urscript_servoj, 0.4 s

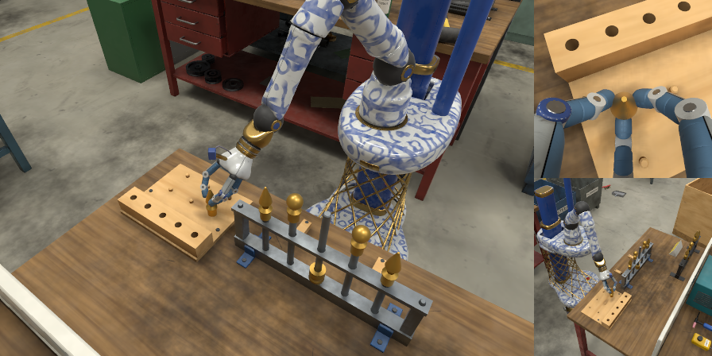R joints 27 38 1 115 -2 -16 120, 589 -258 62, 62 -29 -73, -70 -63 -34, 21, tips 0 -17 146, 16 10 146, -16 10 147. Torso joints 485. Base. Camera 1081 214 777, -61 -38 -69, -53 85 0
servoj([0.4688, 0.6611, 0.0109, 2.0060, -0.0293, -0.2817, 2.0967])
rq_move(218)
set_thumb([0.000, -0.017, 0.146])
set_index([0.016, 0.010, 0.146])
set_middle([-0.016, 0.010, 0.147])
set_torso([0.485])
set_base([0.000, 0.000, 0.0000])

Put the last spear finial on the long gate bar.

servoj([0.4841, 0.4805, 0.0603, 2.0413, -0.0388, -0.1355, 2.0796])
rq_move(245)
set_thumb([0.000, 0.000, 0.137])
set_index([-0.005, -0.003, 0.133])
set_middle([0.007, -0.005, 0.132])
